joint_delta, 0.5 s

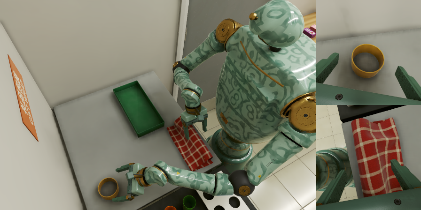R joints 36 22 -60 127 90 -116 22, 287 3 90, -4 41 -91, 99 11 1, 84. L joints 47 15 -43 68 35 -47 29, 688 109 78, 77 -28 -57, -35 -94 0, 110. Torso joints 392. Base. Camera 661 468 1026, -22 -57 -79, -94 35 1

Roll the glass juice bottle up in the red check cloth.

R426500503434392584375500 L500500500499500501500500 B500500500
